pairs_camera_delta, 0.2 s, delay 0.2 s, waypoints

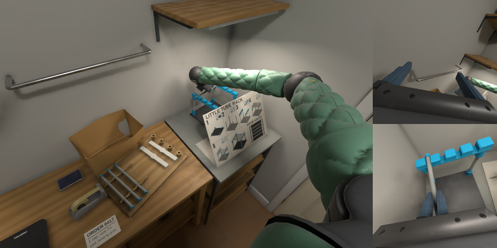R 141 -221 1119, 40 22 89, 68 58 -45, 11. L -515 -131 312, 3 -66 75, 100 -2 -6, 110. Base. Head -22 45. Camera 810, 0 -71 -71

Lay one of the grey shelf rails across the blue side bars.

R: position x=+0 y=+2 z=+1 rotation rx=-0.1 ry=+0.0 rz=+0.0 grip=+14 | L: position x=+0 y=+0 z=+0 rotation rx=+0.0 ry=+0.0 rz=+0.0 | base forward=+0 left=+0 turn_left=+0.0 | head pan=+0.1 tilt=+0.0
